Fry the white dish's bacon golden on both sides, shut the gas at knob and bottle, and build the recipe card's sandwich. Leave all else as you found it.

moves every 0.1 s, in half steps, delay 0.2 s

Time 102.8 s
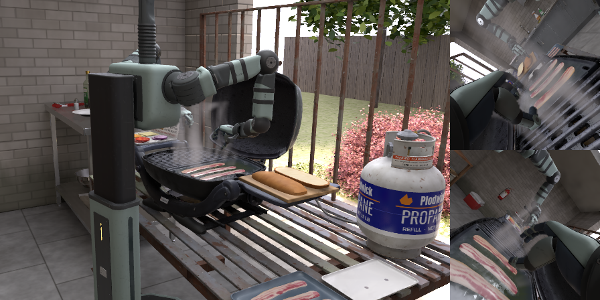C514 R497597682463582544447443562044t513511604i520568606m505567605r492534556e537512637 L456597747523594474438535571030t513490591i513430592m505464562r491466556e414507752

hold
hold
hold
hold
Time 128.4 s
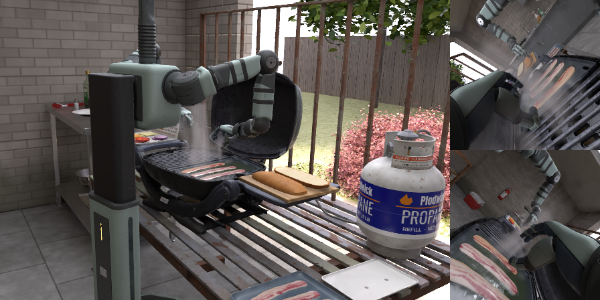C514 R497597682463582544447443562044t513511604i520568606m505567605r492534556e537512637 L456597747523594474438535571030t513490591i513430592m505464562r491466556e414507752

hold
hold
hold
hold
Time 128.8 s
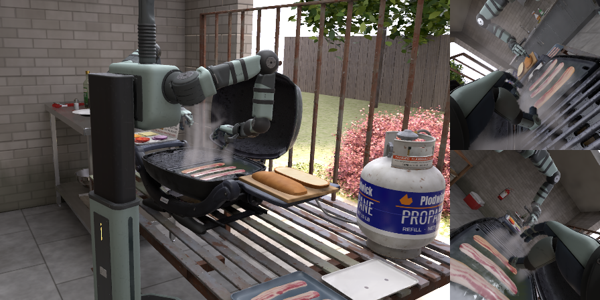C514 R497597682463582544447443562044t513511604i520568606m505567605r492534556e537512637 L456597747523594474438535571030t513490591i513430592m505464562r491466556e414507752

hold
hold
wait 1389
R494498499 L513510480505500503500
R490500500500498500500 L531522458510500509500
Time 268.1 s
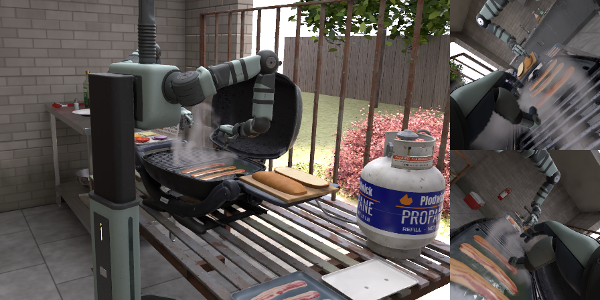C514 R497597682463582544447443562044t513511604i520568606m505567605r492534556e537512637 L456597747523594474438535571030t513490591i513430592m505464562r491466556e414507752

R492500499 L550534437514500514500
L560542425519500517500
L561548419521500517500
L559548419521498517500
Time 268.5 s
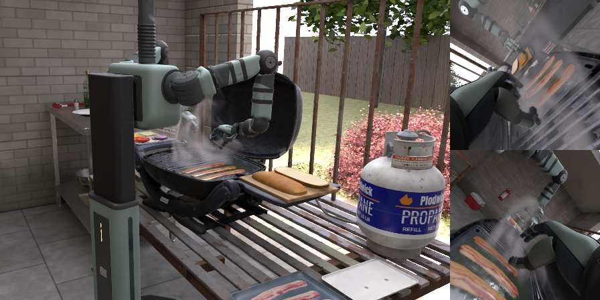C514 R495597682462582543446443562044t513511604i520568606m505567605r492534556e537512638 L465604735514598484436521574031t513490591i513430592m505464562r491466556e429504744

L556552424519498517500
L550556433516500513500
L530554459512500508500
L510548486
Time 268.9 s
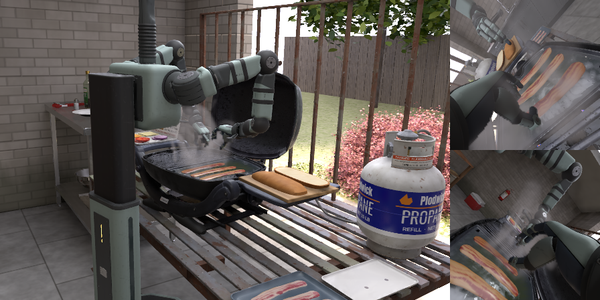C514 R495597682462582543446443562044t513511604i520568606m505567605r492534556e537512638 L478616720501600498434502575031t513490591i513430592m505464562r491466556e447506729

L500530500
hold
L496498501
hold
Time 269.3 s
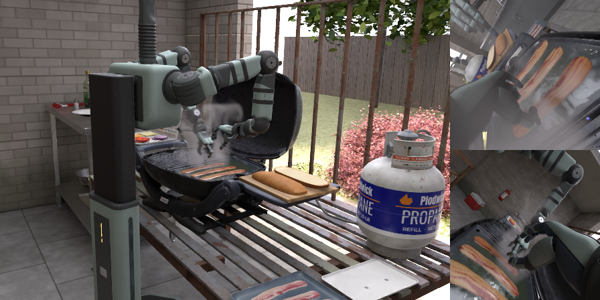C514 R495597682462582543446443562044t513511604i520568606m505567605r492534556e537512638 L479623718500600500434500575031t513490591i513430592m505464562r491466556e450511729

hold
hold
hold
hold
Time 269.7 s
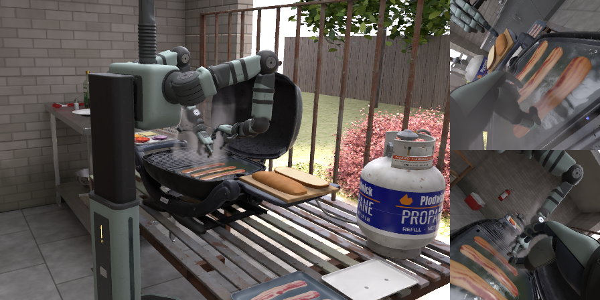C514 R496597682462582543446443562044t513511604i520568606m505567605r492534556e537512638 L479623718500600500434500575031t513490591i513430592m505464562r491466556e450511729

hold
hold
L494514501i500501500
L490530504500498500500t500495500i501506499m500500499r500500499
L489540506t499500500i500501500m500499500r501500500
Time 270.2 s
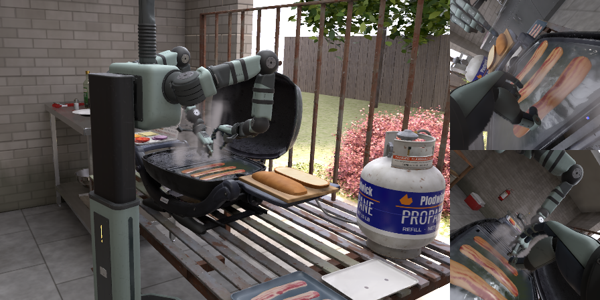C514 R495597682462582543446443562044t513511604i520568606m505567605r492534556e537512638 L479625718500600500434500575030t513490591i513431592m505464562r491466556e450512729

L491540506t500495499i501505499r500500499
L494532503t500502499i500498500m500500501r500501500
L498522500
L498512498
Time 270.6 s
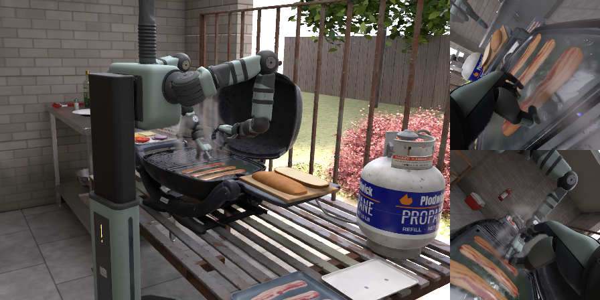C514 R495597682462582543446443562044t513511604i520568606m505567605r492534556e537512638 L477632719500600500434500575026t513487591i513435591m505463562r492466555e450519732

Lt500501500
hold
Lr500499500
hold
L498502498
L498506498
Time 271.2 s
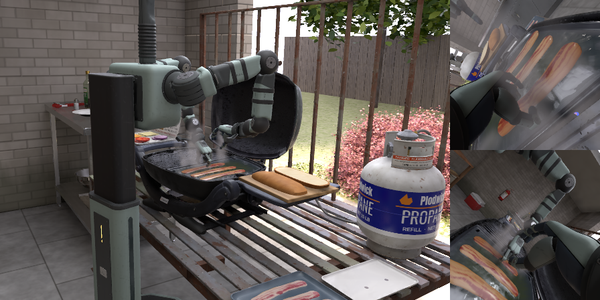C514 R495597682462582543446443562044t513511604i520568606m505567605r492534556e537512638 L477634719500600500434500575029t513490591i513432591m505464563r491466555e451521732

L498508498
L498508500
L498508500
L498508500
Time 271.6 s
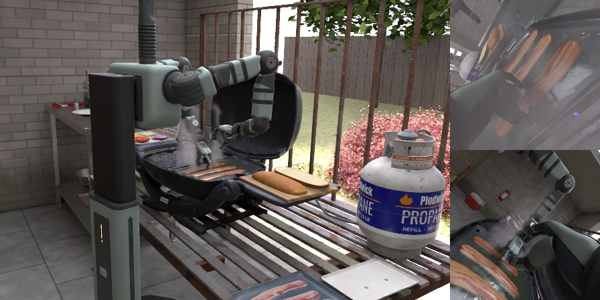C514 R495597682462582543446443562044t513511604i520568606m505567605r492534556e537512638 L477636719500600500434500575029t513490591i513432591m505464563r491466555e451523732

L498508500
L498498498
hold
L498500500
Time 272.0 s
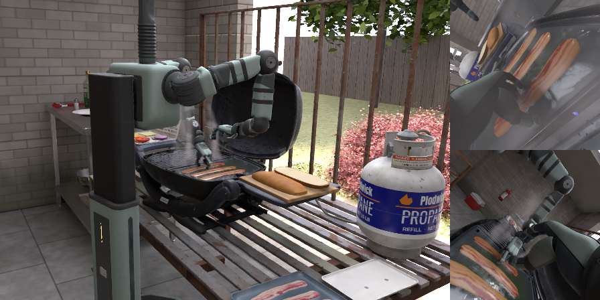C514 R495597682462582543446443562044t513511604i520568606m505567605r492534556e537512638 L477636719500600500434500575029t513489591i513432591m505464563r491466555e451523733

hold
hold
hold
hold
hold
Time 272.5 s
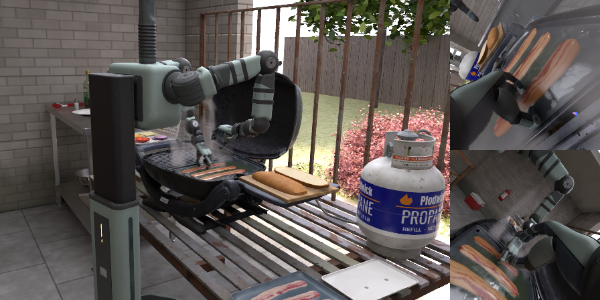C514 R495597682462582543446443562044t513511604i520568606m505567605r492534556e537512638 L477636719500600500433500575029t513489591i513432591m505464563r491466555e451523733

hold
L498502498
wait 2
Lt500498500i500502500
Lt500495500i500505500
L498500500
Lt500499500i501505501
Lt500502500i501505500
L498500498i501505500
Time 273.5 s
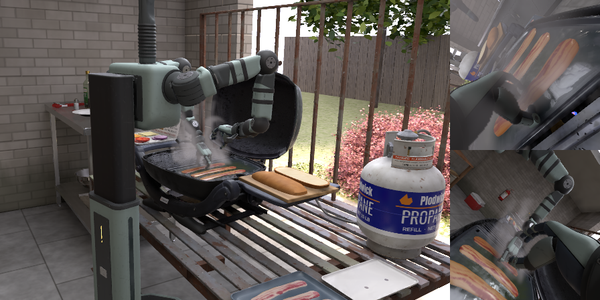C514 R495597682462582543446443562044t513511604i520568606m505567605r492534556e537512638 L477636719500600500434500575023t513486591i514437591m505464563r491466555e451523733

Li500505500
Lt500499500i499500500
L496502501t500496500i500501500m500500498r500500499
Lt500494499i500502499m500500497r500500497
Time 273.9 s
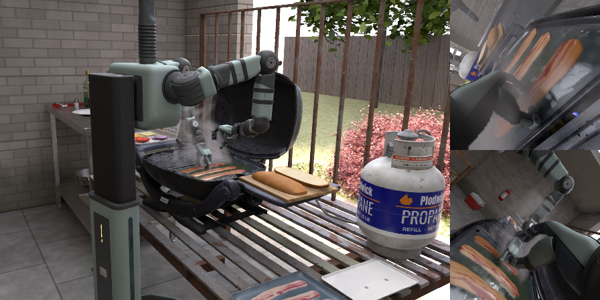C514 R495597682462582543446443562044t513511604i520568606m505567605r492534556e537512638 L477636719500600500434500575024t513488591i514440591m505464563r491466555e451523733

Li501504499
Lm500500497
L500502498m500500497r500500498
Lt500498500r500500498
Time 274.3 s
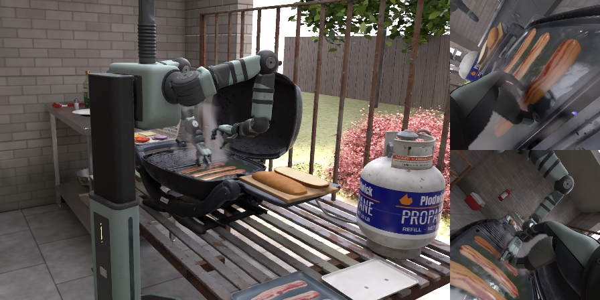C514 R495597682462582543446443562044t513511604i520568606m505567605r492534556e537512638 L477636719500600500434500575021t513485590i514439591m505463560r491466553e451523733

hold
L498500498m500500497r500500498
L498492498
L498484498
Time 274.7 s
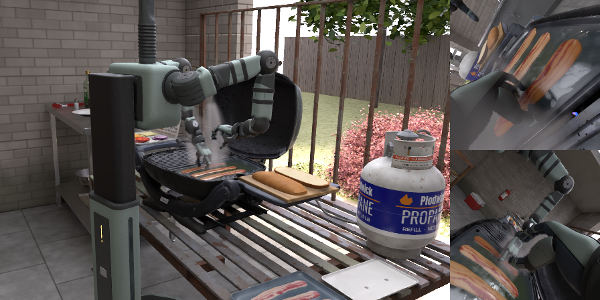C514 R495597682462582543446443562044t513511604i520568606m505567605r492534556e537512638 L477636719500600500433500575020t513485591i514440591m506463556r491466550e451523733

L498476498m500499498r500499499
L498472500498500498500
L498468500493500493500
L496470501486500486500
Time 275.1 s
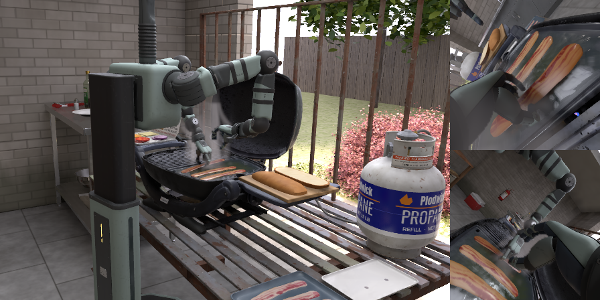C514 R495597682462582543446443562044t513511604i520568606m505567605r492534556e537512638 L477632719500600500434500575020t513485591i514440591m505463554r491465549e450519732

L496476503481500481500t500496499i500506499r500499499
L497482505476500478500
L497484505474502476500
L496486503471502474500t500496498
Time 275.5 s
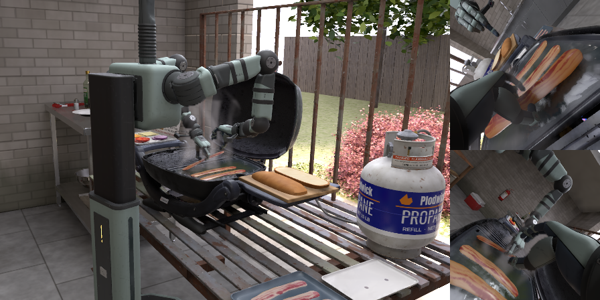C514 R495597682462582543446443562044t513511604i520568606m505567605r492534556e537512638 L478626719515597483435522573020t513484591i514441592m505462554r491464548e444521740

L496486501471500474500
R494500503 L496484501474500476500
R481506517 L498484500474502476500
R465514534 L498486502474502476500e448568529
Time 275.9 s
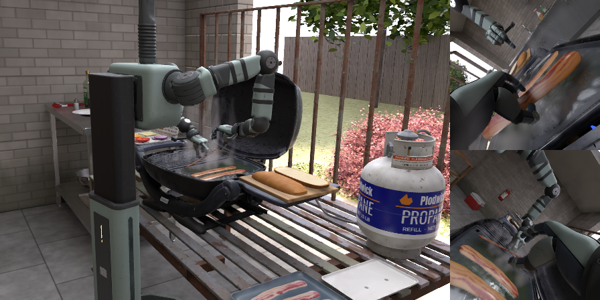C514 R495597683462582543446443562044t513511604i520568606m505567605r492534556e537512638 L478622719532587464442548566019t514483591i514441592m505462554r491464548e434532749

R450524553 L496488503471500474500e441572524
R438528567 L496486503473500474500e440574518
R435528570 L496486503474500476500e441576510
R438526565 L498486500476500478500e447576501
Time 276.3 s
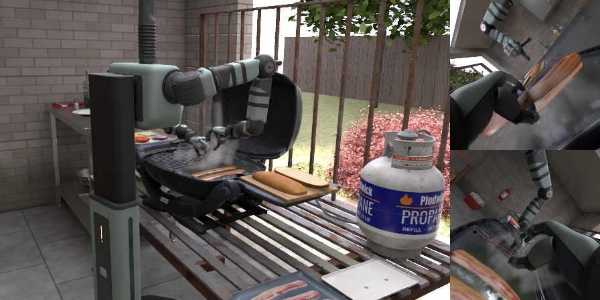C514 R486602694462582543446443562044t513511604i520568606m505567605r492534556e534518648 L479620719545573449452568555018t514483591i514442592m505462554r491464548e422546754

R452520551 L498490498481500483500e463566494
R467514532 L500494498486500488500e474550490
R484506513 L500496498
hold
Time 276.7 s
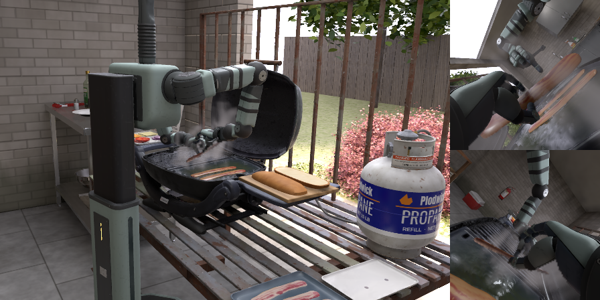C514 R475606706462582543446443562044t513511604i520568606m505567605r492534556e529524658 L479617719554558439462581544018t514483591i514442592m505462554r491464548e413560754

hold
hold
R500500498 L499498496
L499498496
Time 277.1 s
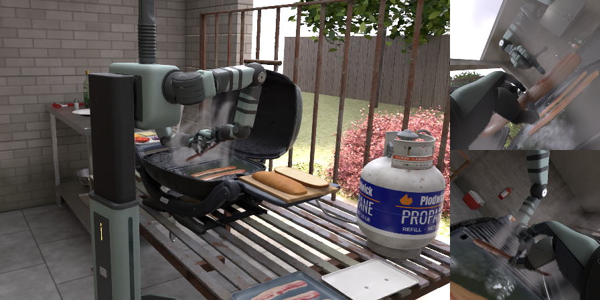C514 R475607706463582543446443562044t513511604i520568606m505567605r492534556e528524659 L479617719554557438463582544018t514483591i514442592m505462554r491464548e413560753

R496506503
R491518508
R488526510
R486530513
R486528513 Lt498498499
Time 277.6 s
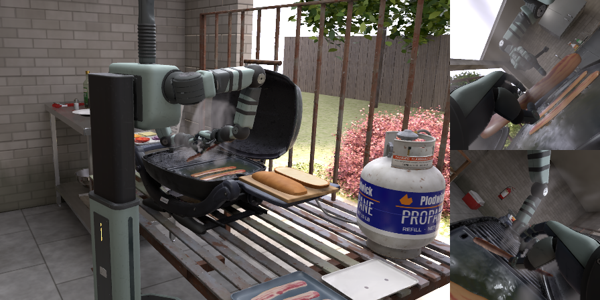C514 R473610707462582543446443562044t513511604i520568606m505567605r492534556e528528660 L479617719554557438463582544018t514483591i514442592m505462554r491464548e413560753

R486526513
R491518508502500502500
hold
R500500498500500500500
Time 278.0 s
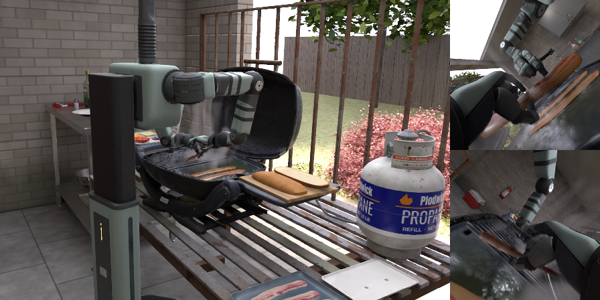C514 R470616711462582543446442561044t513511604i520568606m505567605r492534556e526534662 L479617719554557438463582544018t513483591i514442592m505462554r491464548e413560753

hold
Rt500501500
Rt500504500i500496499m500497500
R498498498t500506500i500495499m500495500
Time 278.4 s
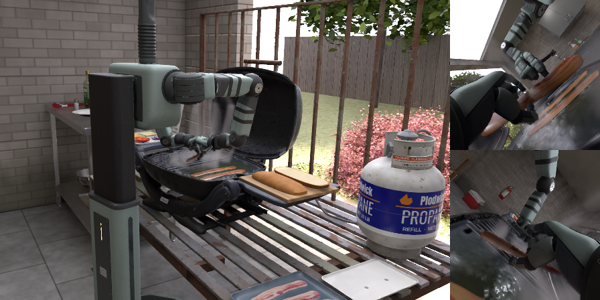C514 R471616711462582543446443562044t513511604i520568606m505567605r492534556e526534663 L479617719554557438463582544018t512483591i514442592m505462554r491464548e413560753

hold
R498498500t500504500i500495500m500495500 Lt500499499i501505497
Rt500503500m500496500
R498496498t500503500i500496500m500496500
R498496498t500503500i500496500m500496500
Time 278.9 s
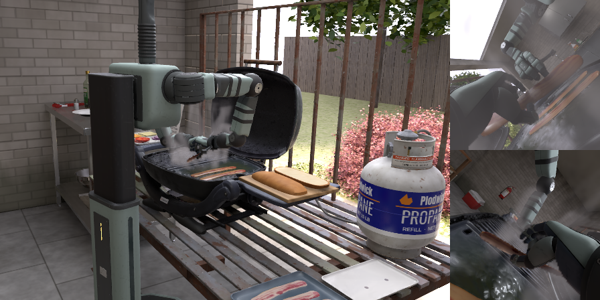C514 R470616711462582543446443562031t513517604i520561605m505561605r492534556e526534663 L479617719554557438463582544018t513483591i514442591m505462554r491464548e413560753

Rt500504500i500496500m500496500
R500498500i500496500m500496500
R498498500t500504500i500496500m500496500
Rt500504500i500496500m500496500
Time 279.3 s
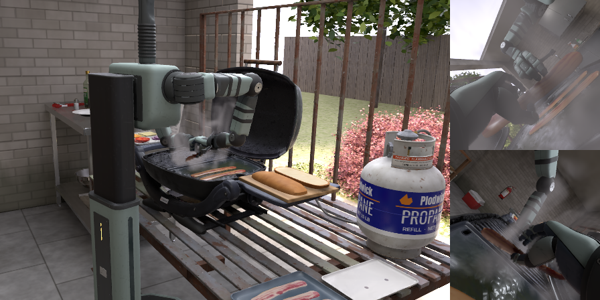C514 R470616711462582543446443562024t513520604i520557605m505557605r492534556e526534663 L479617719554557438463582544018t513483591i514443591m505462554r491464548e413560753

Rt500504500i500496500m500496500
Rt499504500i500496500m500496500
Rt499504500i500496500m500496500
Rt500504500i500496500m500496500
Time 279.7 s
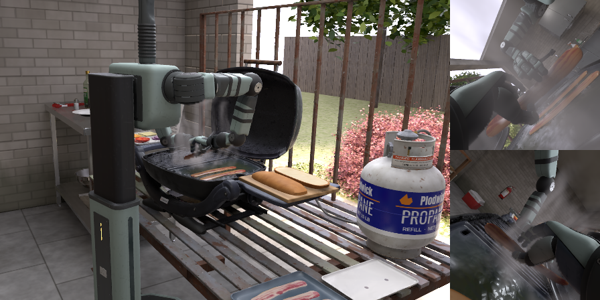C514 R470616712462582543446443562015t513524604i520552605m505552605r492534556e525534663 L479617719554557438463582544018t513483591i514443591m505462554r491464548e413560753

Rt500505500i500496500m500495500
R500498498t500505500i500496500m500495500
Rt500505500i500496500m500495500
Rt500505500i500496500m500495500
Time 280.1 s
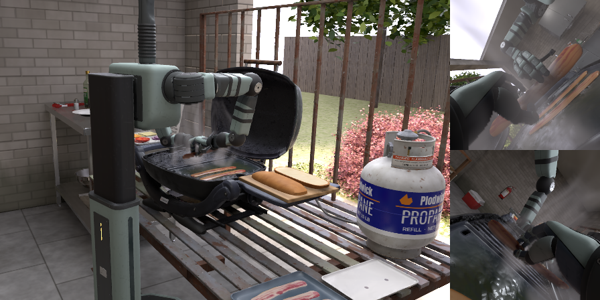C514 R470616712462582543446443562007t513528605i520548605m505547605r492534556e525534663 L479617719554557438463582544018t513483591i514443591m505462554r491464548e413560753

Rt500502500i500495500 Lt500497499i501503500
Rt500504499i500499500m500499499r500500499
Rt501510496i499498498m499497497r500500498
Rt501515494i498496497m499495496r500500497
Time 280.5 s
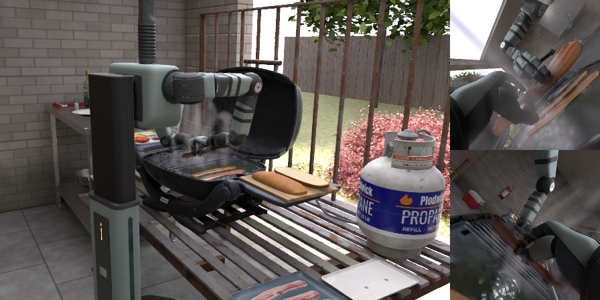C514 R470616712462582543446443562001t513530605i520544606m506544606r492534556e525534663 L479617719554557438463582544018t513483591i515443591m505462554r491464548e413560753

Rt501514494m499494496 Lt501496499i500505499
Ri499493497m500494497r500500498 Li500504499
Rr500500498 Lt501499500i499500501m500501509r500502507
Rt500512496r500500498 Lt501497500i500502501
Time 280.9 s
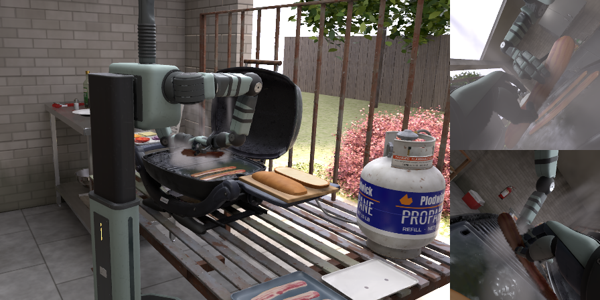C514 R470616712462582543446443562000t513534604i519545605m505543604r492534553e525534663 L479617719554557438463582544012t513479590i515447590m505462554r491464548e413560753

Ri498494498r500500498 Lt501496501i500503502
Lt501499501i500500501m500500502
Rr500500498 Lt500504500i499492500r500500501
Lt499509500i499487499
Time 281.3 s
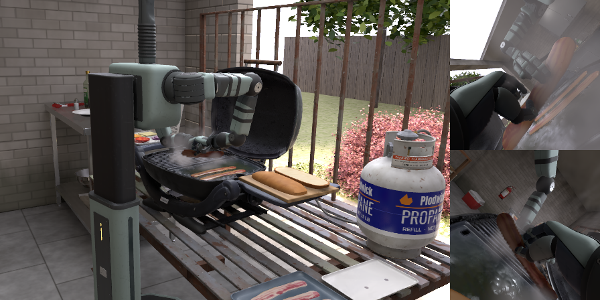C514 R470616712462582543446443562000t513533604i520544605m506543604r492534551e525534663 L479617719554557438463582544006t514476590i515450592m506464562r491466555e413560753

Lt498511501i498486499
Rr500501498 Lt498512501i499487500
Lt499510502i499490502
hold
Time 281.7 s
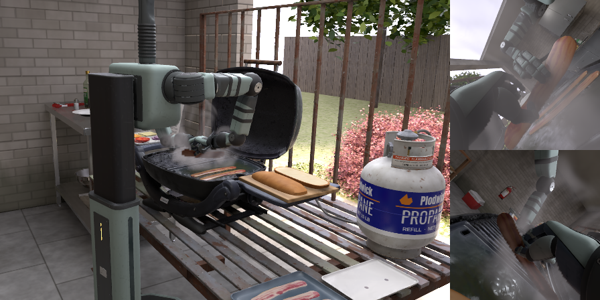C514 R470616712462582543446443562000t513533604i519544605m506543604r492534549e525534663 L479617719554557438463582544022t513485591i514436591m506464562r491466555e413560753

hold
Rr500501499
hold
hold
hold
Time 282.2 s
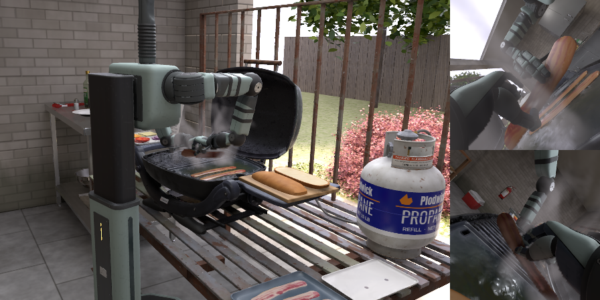C514 R470616712462582543446443562000t513533604i519544605m506543604r492536547e525534663 L479617719554557438463582544034t513493593i513429593m506464562r491466555e413560753

hold
L499498496
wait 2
L489486508
Rt499510496i499495498m499495498r500501500 L475472522e466478516
Rt499509496i500496498m499496498 L465464534505500503500e449462525
Rt499508497i500497499 L464464537507500505500e449456523
Rt499508497e521508478 L477476520e469472511
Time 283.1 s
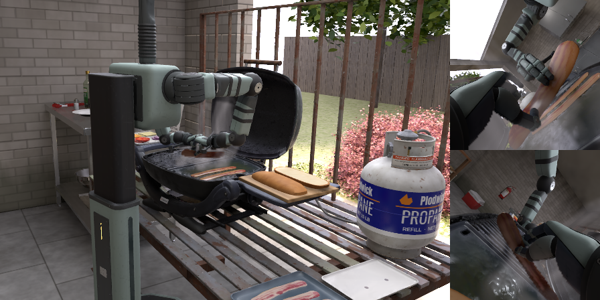C514 R470616712462582543446443562000t513533604i519544605m506543605r492536547e525534663 L475613724554559439462581544034t513493593i513429593m506464562r491466555e407555757

Rt499507498m499497499e539516453 L493490505
Ri499497499e541524444
Rm500497499e537524445
Ri499498499e531528446
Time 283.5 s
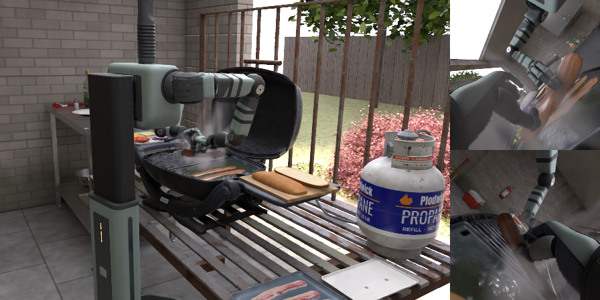C514 R470616712462582543446442561000t513533604i520545605m505543605r492537547e532537655 L472610727553560440461580546034t513493593i513429593m506464562r491466555e403551758

Rt500506498e527534445
Rr500499501e523536445
R500500498e518540448
Rt499506498e514540449
